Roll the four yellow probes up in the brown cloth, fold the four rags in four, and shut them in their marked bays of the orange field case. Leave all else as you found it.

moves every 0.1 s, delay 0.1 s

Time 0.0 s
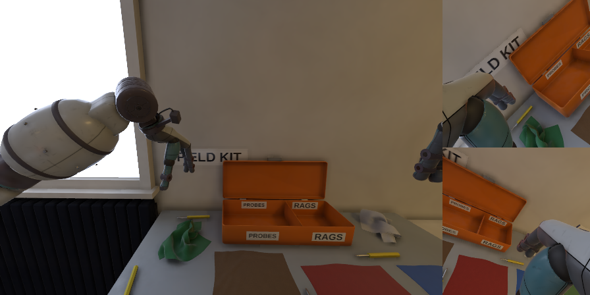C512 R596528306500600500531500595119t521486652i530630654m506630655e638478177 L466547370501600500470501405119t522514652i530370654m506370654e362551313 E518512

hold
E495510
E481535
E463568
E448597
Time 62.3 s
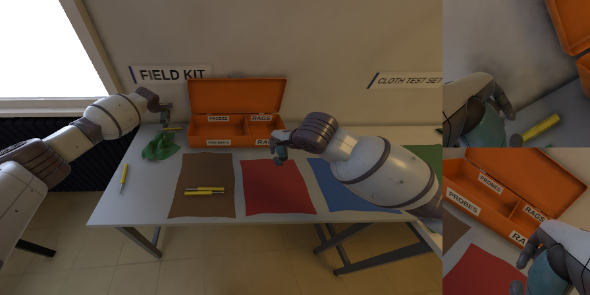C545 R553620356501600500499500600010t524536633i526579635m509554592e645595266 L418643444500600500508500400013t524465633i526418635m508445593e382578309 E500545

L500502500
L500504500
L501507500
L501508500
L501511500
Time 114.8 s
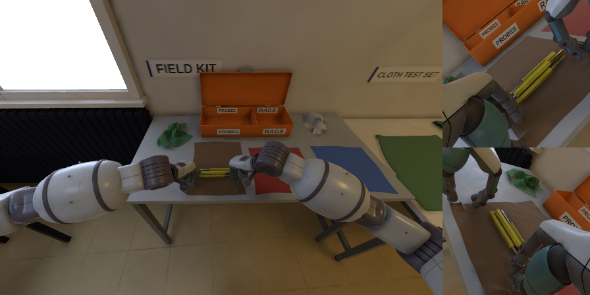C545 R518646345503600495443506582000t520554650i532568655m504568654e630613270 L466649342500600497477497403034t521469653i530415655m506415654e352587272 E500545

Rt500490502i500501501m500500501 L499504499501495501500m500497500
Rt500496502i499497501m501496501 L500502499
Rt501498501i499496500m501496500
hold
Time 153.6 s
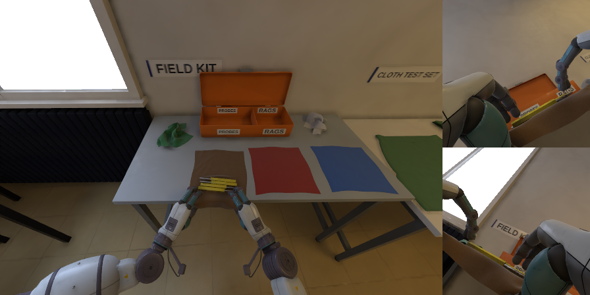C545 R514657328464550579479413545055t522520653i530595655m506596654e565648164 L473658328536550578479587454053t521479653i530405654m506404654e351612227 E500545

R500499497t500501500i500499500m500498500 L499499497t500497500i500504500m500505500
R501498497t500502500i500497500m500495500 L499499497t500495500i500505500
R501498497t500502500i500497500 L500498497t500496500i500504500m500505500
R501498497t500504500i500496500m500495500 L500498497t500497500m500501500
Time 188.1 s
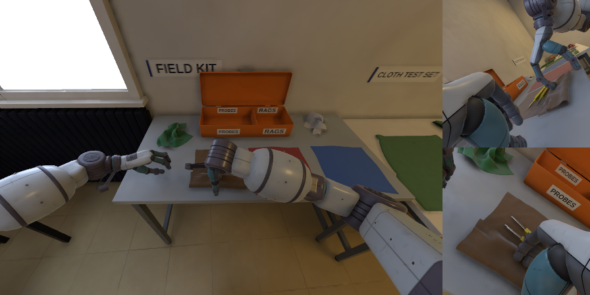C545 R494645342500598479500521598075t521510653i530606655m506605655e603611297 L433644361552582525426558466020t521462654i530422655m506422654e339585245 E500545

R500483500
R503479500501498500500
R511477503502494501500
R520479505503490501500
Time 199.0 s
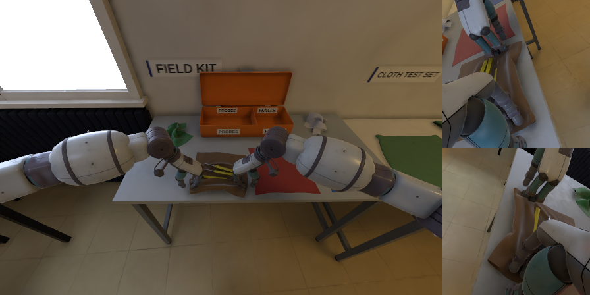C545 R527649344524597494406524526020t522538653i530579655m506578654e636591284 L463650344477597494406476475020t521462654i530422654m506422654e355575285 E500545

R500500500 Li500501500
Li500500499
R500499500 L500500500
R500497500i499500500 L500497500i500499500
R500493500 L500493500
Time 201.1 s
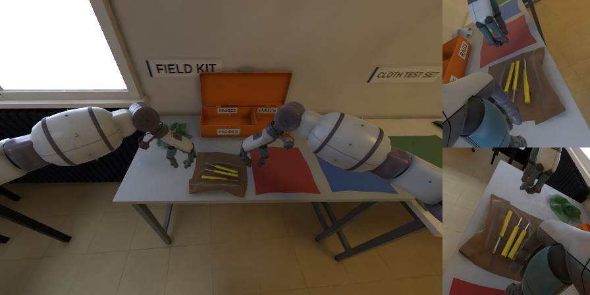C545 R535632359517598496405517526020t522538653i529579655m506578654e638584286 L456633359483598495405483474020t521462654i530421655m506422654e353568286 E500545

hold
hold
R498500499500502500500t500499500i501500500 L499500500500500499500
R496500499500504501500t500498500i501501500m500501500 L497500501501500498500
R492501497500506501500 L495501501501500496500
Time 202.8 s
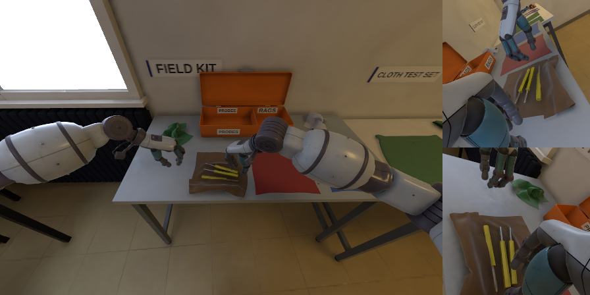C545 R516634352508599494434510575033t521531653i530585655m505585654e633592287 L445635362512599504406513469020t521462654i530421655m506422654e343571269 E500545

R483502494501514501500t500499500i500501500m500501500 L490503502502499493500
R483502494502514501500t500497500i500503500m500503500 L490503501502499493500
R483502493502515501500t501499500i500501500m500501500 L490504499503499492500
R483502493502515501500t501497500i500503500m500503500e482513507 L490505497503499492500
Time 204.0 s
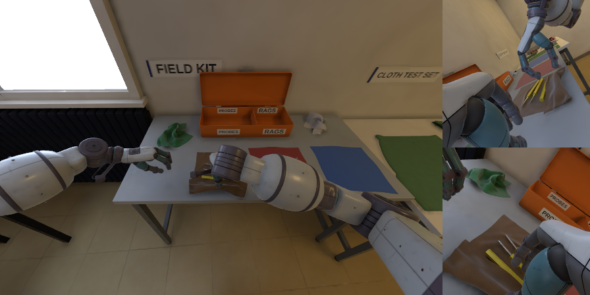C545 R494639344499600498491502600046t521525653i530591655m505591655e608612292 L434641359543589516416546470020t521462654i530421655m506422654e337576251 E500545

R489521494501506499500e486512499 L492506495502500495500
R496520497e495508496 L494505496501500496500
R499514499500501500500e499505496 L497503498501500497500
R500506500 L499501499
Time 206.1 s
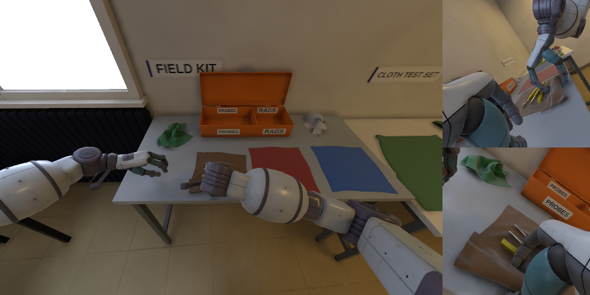C545 R490650342500600499500501600046t521525653i530591655m506591654e602619290 L431643356550585518420553471020t521462654i530421655m506422654e337579246 E500545

hold
hold
R500500500500500500500
Rm499500501
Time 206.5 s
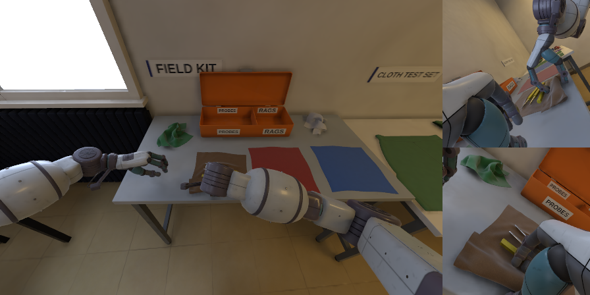C545 R490650342500600499500501600046t521525653i530591655m506591654e602619290 L431643356550585518420553471020t521462654i530421655m506422654e337579245 E500545

hold
hold
hold
Rm500500499
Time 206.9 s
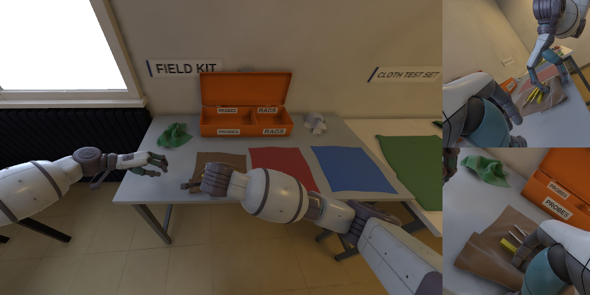C545 R490650342500600499500501600046t521525653i530591655m505592655e602619290 L431643356550585518420553471020t521462654i530421655m506422654e337579246 E500545

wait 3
R500501500
hold
R500501500
hold
hold
R500501500t500503500i500497500m500498501
Rt500504499m501500500
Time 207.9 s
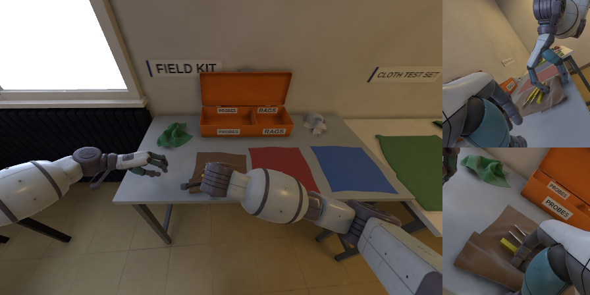C545 R490650342500600499500501600046t521525653i530591655m505591654e602619290 L431643356550585518420553471020t521462654i530421655m506422654e337579246 E500545

R500502501t501509499i499495499m500498500
R500501501t501513498i499492498m500496499
Rt501509499i500494499
Rt500509498i500493499m500495499
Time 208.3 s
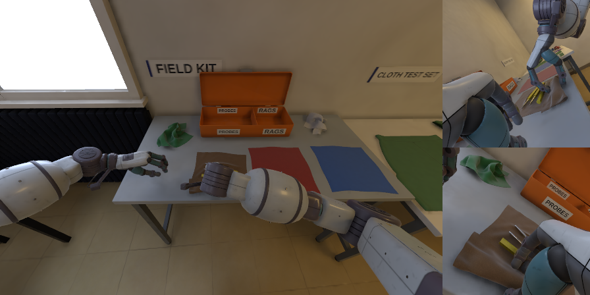C545 R490650342500600500500500600029t522536652i529583653m506588654e602619290 L431643356550585518420553471020t521462654i530421655m506422654e337579246 E500545

R500501501t500507498i500494499m500496499
Rt500506499i500495499m500496500
R500501501t500504499i500496499m500497500
R500501501t500503500i500497500m500497500
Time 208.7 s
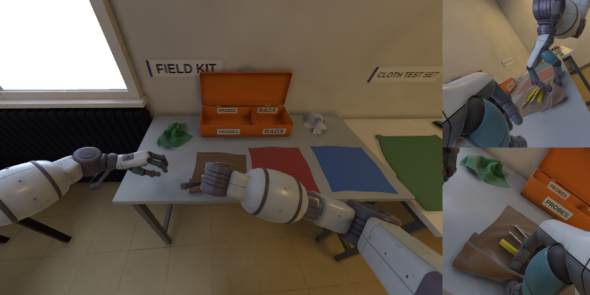C545 R490650342500600499500501600017t523543650i530578653m506583653e602619290 L431643356550585518420553471020t521462654i530421655m506422654e337579246 E500545

Rt500503500i500497500
R500501501t500503500i500497500m500498500
R500501501t500504499i500496499m500497500
Ri500495499
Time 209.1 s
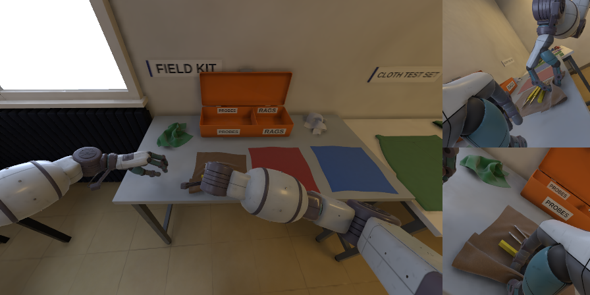C545 R490650343500600499500501600012t522545651i530576653m506580653e602619290 L431643356550585518420553471020t521462654i530421655m506422654e337579246 E500545

R500501501t500505499m500498500
R500501502t500502500i500498500
R500501502t500497501i500501501m500501501
R500501502t500498501i500500501m500500501
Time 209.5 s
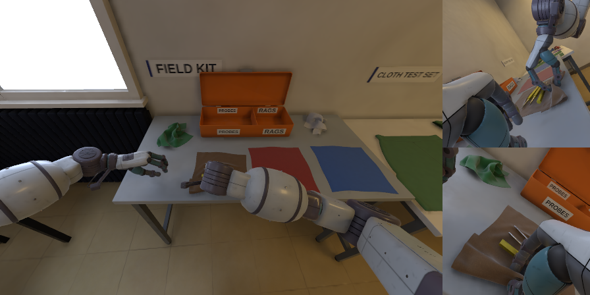C545 R490650343500600499500501600011t522545651i530575653m506578653e602619290 L431643356550585518420553471020t521462654i530421655m506422654e337579246 E500545

hold
Rt500502500i500498500m500499500
Rt500504499i500498499m500498499
Rt500505499i500497499
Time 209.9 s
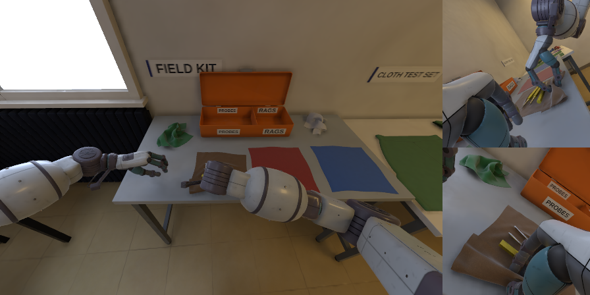C545 R490650343500600499500501600013t522542652i530575654m506578654e601619290 L431643356550585518420553471020t521462654i530421655m506422654e337579245 E500545

Rt501505499i500496499m500498500
Rt500502500i500499500m500499500
hold
Ri500499500m500499500
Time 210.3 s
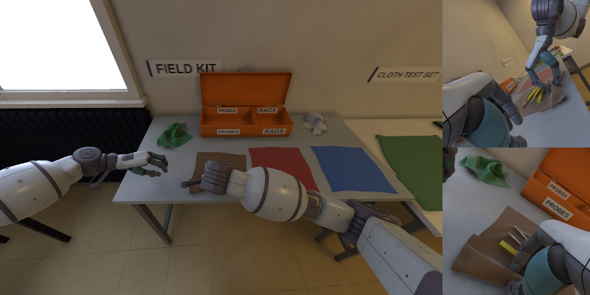C545 R490650343500600499500501600012t521543652i530574654m506577654e601619290 L431643356550585518420553471020t521462654i530421655m506422654e337579246 E500545

Rt501503499i500498499m500498500
Rt501504499i500497499
Rt501505498i500496499
Rt501506498m500498499
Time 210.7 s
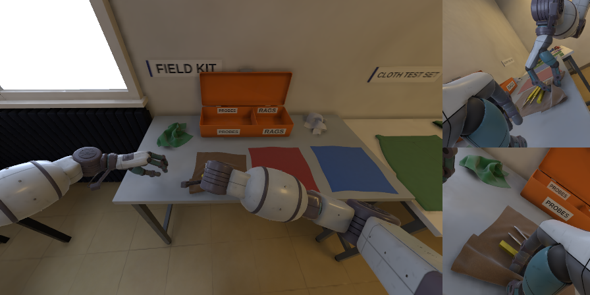C545 R490650343500600499500501600011t522543652i530574654m506577654e601619290 L431643356550585518420553471020t521462654i530421655m506422654e337579246 E500545

Rt500502500i500499500m500499500
hold
hold
Rt500504499i500498499m500498499
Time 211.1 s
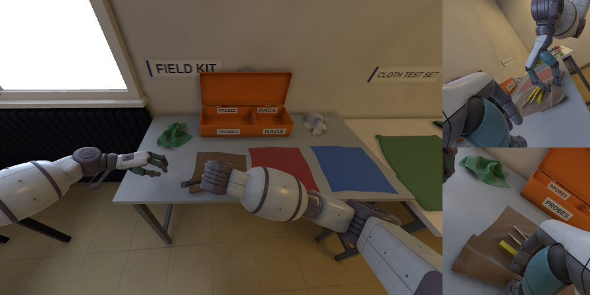C545 R490650343500600499500501600011t521543652i530573654m506577654e601619290 L431643356550585518420553471020t521462654i530421655m506422654e337579246 E500545

Rt501505498i500497499
Rt501506498i500497499
Rt501504499i500498500
Rt500503500
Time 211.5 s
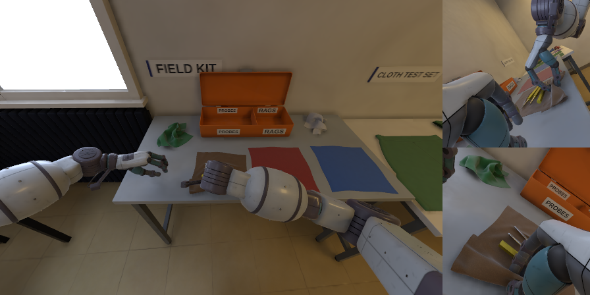C545 R490650343500600499500501600011t522544652i530573654m506576654e601619290 L431643356550585518420553471020t521462654i530421655m506422654e337579246 E500545

hold
Rm500499500
Rt501504499m500498500
Rt501505499i500498499
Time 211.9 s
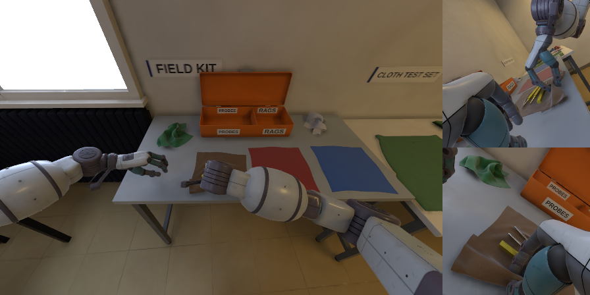C545 R490650343500600499500501600011t521543653i530573654m506576654e601619290 L431643356550585518420553471020t521462654i530421655m506422654e337579246 E500545

hold
Rt500504499
hold
Ri500498500
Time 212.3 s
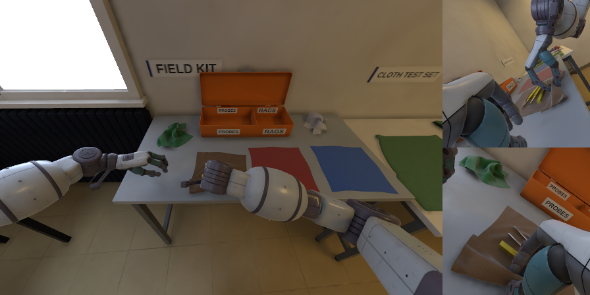C545 R490650343500600499500501600010t521543653i530572653m506576654e601619290 L431643356550585518420553471020t521462654i530421655m506422654e337579246 E500545

Rt501505499
Ri500497499
Rt502507498i500498499
Rt501508498i500496499m500497499
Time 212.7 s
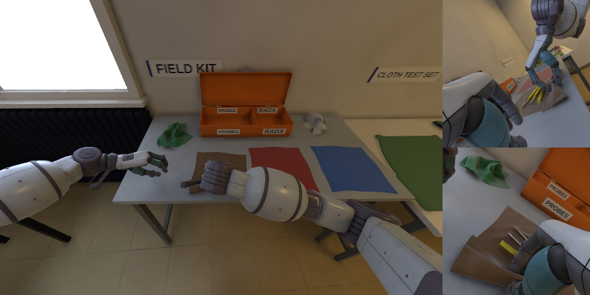C545 R490650343500600499500501600013t521541653i530573654m506576654e601619290 L431643356550585518420553471020t521462654i530421655m506422654e337579246 E500545

Rt501509498
R500499500t501510498i499495499
R500498500t501510497i499494498m500496499
R500497501t501512497i500493498
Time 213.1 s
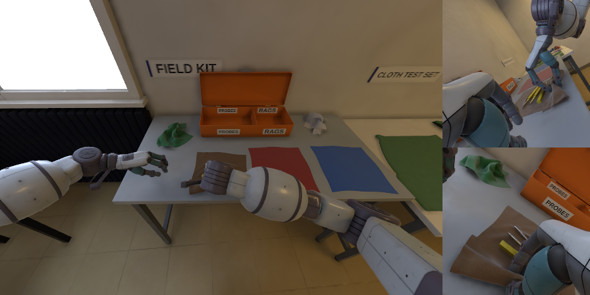C545 R490650343500600499500501600013t521541653i530574654m506576654e601619290 L431643356550585518420553471020t521462654i530421655m506422654e337579246 E500545

R500496501t502513496m500495498
R500496501i500492497
R500496500t502515495i499491497
R500496500m501495498
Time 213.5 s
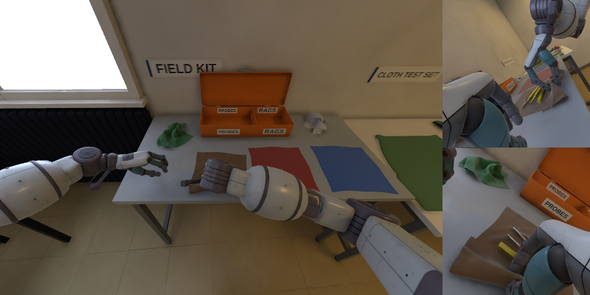C545 R490649343500600499500501600013t521542653i530574654m505576654e601619291 L431643356550585518420553471020t521462654i530421655m506422654e337579245 E500545

R500496501
R500497501
R500497500t501509497
R500496500
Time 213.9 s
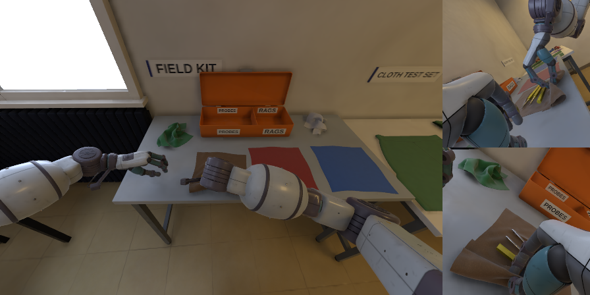C545 R490647344500600499500501600000t522550651i529569653m506571653e601618291 L431643356550585518420553471020t521462654i530421655m506422654e337579245 E500545

R500496501
R500496501
R500497500
R500497500
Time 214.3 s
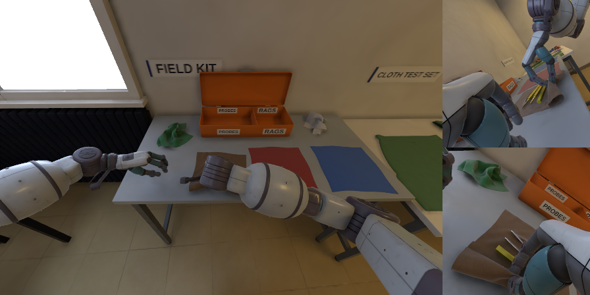C545 R490646344500600499500501600000t522551651i529569653m506571652e601618292 L431643356550585518420553471020t521462654i530421655m506422654e337579245 E500545

hold
hold
hold
hold
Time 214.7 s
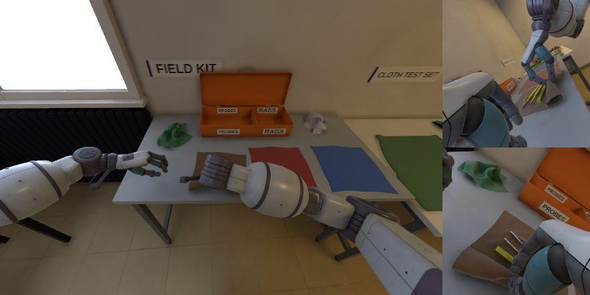C545 R490645344500600499500501600000t522551651i529569653m506571652e601618292 L431643356550585518420553471020t521462654i530421655m506422654e337579245 E500545

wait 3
R500498501
R500495502499500500500
R500493503498500500500
R500493503
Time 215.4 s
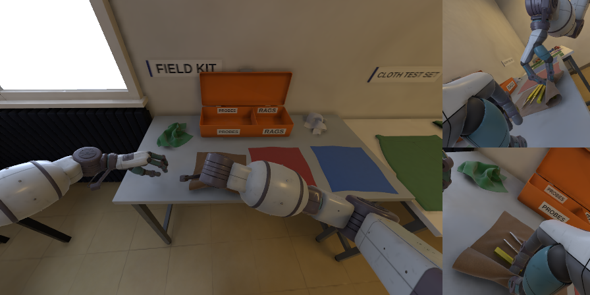C545 R490644344500600498500502600000t522551651i529569653m506571652e601618292 L431643356550585518420553471020t521462654i530421655m506422654e337579245 E500545

R500494503498500500500
R500494503498500500500
R500494503497501499500
R500495503
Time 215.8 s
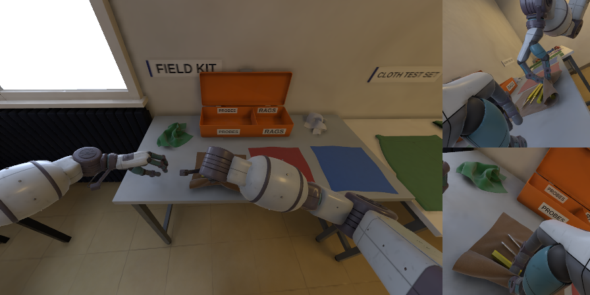C545 R490641345500600495500505600000t522551651i529569653m506571652e600617294 L431643356550585518420553471020t521462654i530421655m506422654e337579245 E500545

R500495504497500500500
R500495505497500500500
R500494505496500500500
R500495505497500500500e498494507
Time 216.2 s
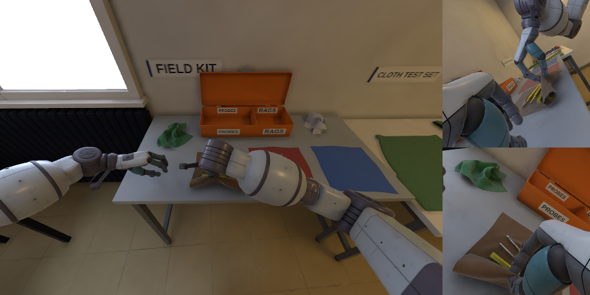C545 R490639347501600491500509600000t522551651i529569653m506571652e598616296 L431643356550585518420553471020t521462654i530421655m506422654e337579245 E500545

R500495505497500500500
R500495505497500500500
hold
R500498501499500500500
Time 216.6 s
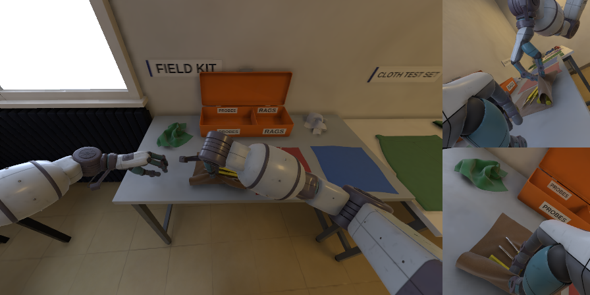C545 R490637349500599487500513599000t522551651i529569653m506571652e597613298 L431643356550585518420553471020t521462654i530421655m506422654e337579245 E500545

hold
hold
hold
L502499500499499500500
L504498499497498500500t500502500i500499500m500499500
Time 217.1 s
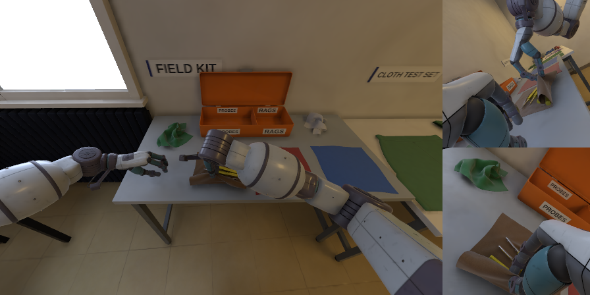C545 R490637348501599486500514599000t522551651i529569653m506571652e597613298 L431643356550585518420553471020t521462654i530421655m506422654e337579245 E500545

L506496499495496501500
L508495498493495501500
L511493498491493501500t500502500i500498500m500497500
L513493497490492502500t500501500i500499500m500499500
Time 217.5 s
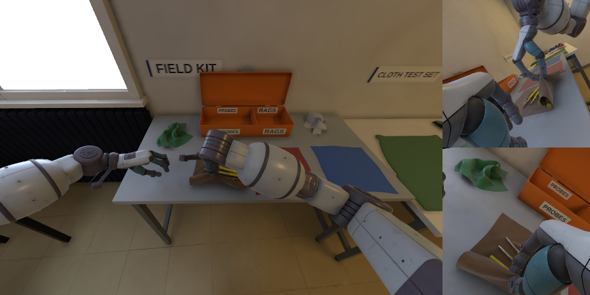C545 R490637348501599486500514599000t522551651i529569653m506571652e597613298 L434642356548587514422550462023t521464654i530421655m506421654e336576246 E500545

L514492498489492502500t500503500i500497500m500497500
L514492497489492502500t500501500i500499500m500499500
L513492498489491501500t500504500i500496500m500496500
L513492497489491501500t500501500i500499500m500499500
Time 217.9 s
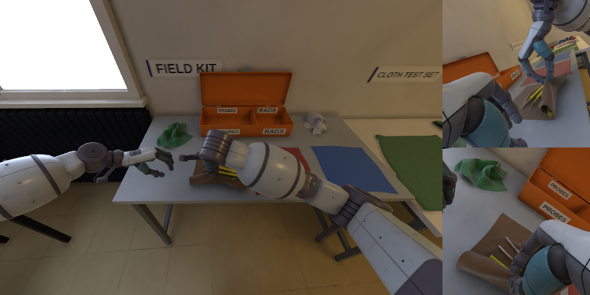C545 R490637348501599486500514599000t522551651i529569653m506571652e597613298 L438639355545589507425542448027t521466654i530418655m506418654e335572248 E500545

R500500500 L513492497489491502500t500504500i500496500m500496500
L513492498489492502500t501501500i500499500m500499500
L514492498489492502500t501504500i500496500m500496500e501487512
L514493498489491502500t500501500i500499500m500499500
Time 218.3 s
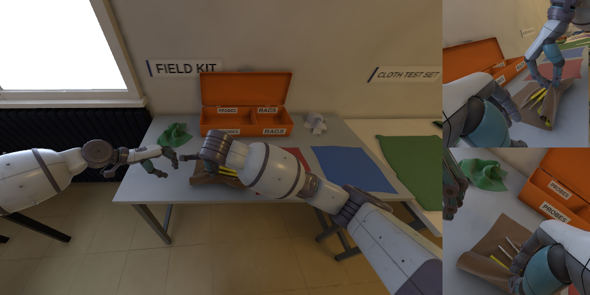C545 R490637349501599486500514599000t522551651i529569653m506571652e597613298 L444635353543590497433530432034t521469654i530415655m506415654e335566253 E500545

L513492498489491502500t500504500i500496500m500497500
L513494497489491501500t500501500i500499500m500499500
L514496498490491500500t500503500i500497500m500497500
L515500499490490499500
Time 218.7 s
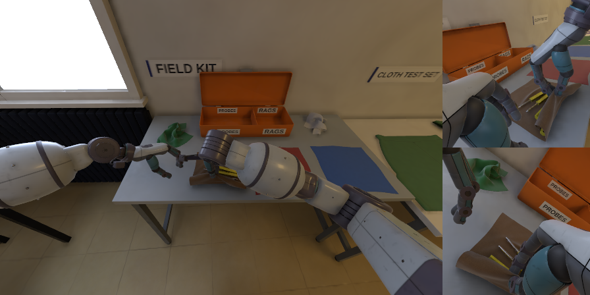C545 R490637349501599486500514599000t522551651i529569653m506571652e597613298 L449633352542590489440518422040t521472654i530412655m506412654e336564256 E500545

L517502499491490498500
L517505499492490497500
L516507500493490497500
L516507500493490497500
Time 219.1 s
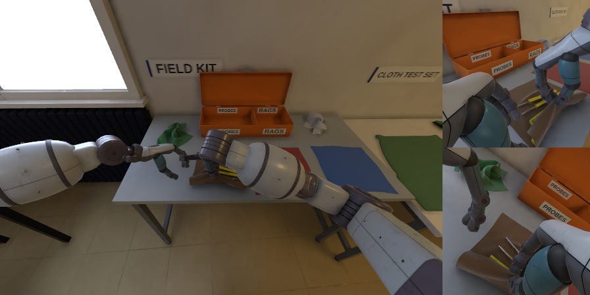C545 R490637349501599486500514599000t522551651i529569653m506571652e597613298 L456633351547587484452509413043t521474654i530410655m506410655e337565260 E500545

L517507499493490497500
L517507499494490497500e505506508
L515509499496493498500
L513511499498496499500
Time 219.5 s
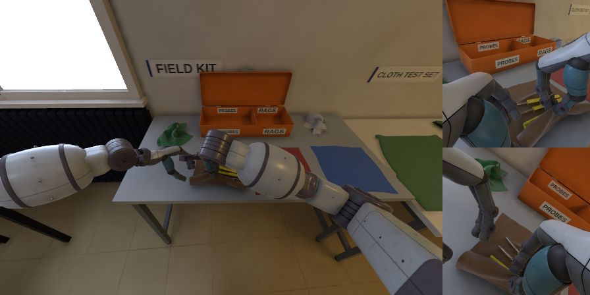C545 R490637349501599486500514599000t522551651i529569653m506571652e597613298 L463636351553583482465502406043t521474654i530410655m506410655e340568263 E500545

L512515498499498499500
L511514499
L510513498
L508511499
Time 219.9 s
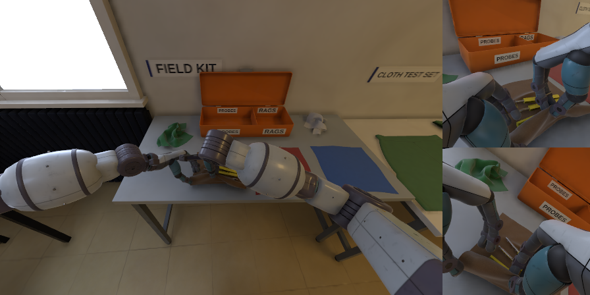C545 R490637349501599486500514599000t522551651i529569653m506571652e597613298 L469642350555582482469500405043t521474654i530410655m506410655e342572266 E500545

L506508499
L504506499
hold
hold
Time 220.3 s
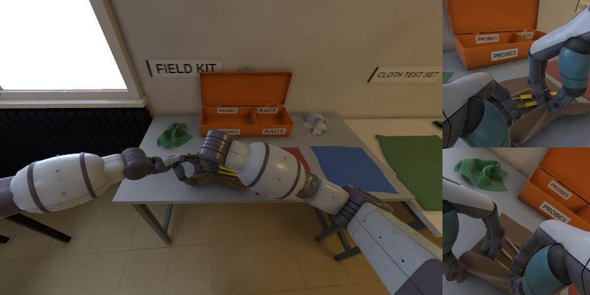C545 R490637349501599486500514599000t522551651i529569653m506571652e597613298 L471645350555582482469500405043t521474654i530410655m506410655e344575267 E500545

hold
L500500500t500498500i500502500m500502500
Lt500496500m500501500
Lt501492499i500504500m500502500
Lt500497500i500502500m500503500
